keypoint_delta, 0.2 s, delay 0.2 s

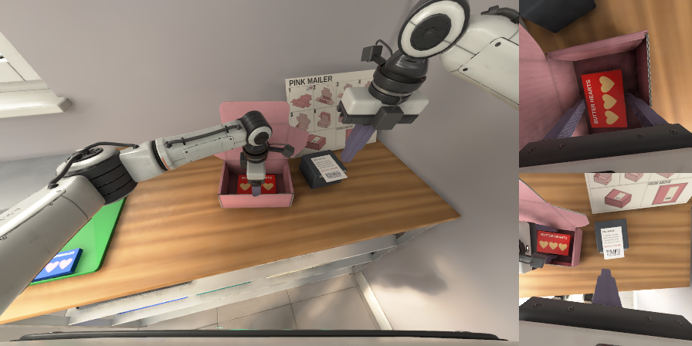R 220 294 323, 0 99 14, 100 0 0, 0. L -10 479 378, 0 99 16, 1 16 -99, 99. Base. Head 0 48. Camera 1356, 0 74 67, 100 0 0

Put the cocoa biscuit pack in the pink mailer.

R500500500 L500461495499500505499501496 B500500500 E500500
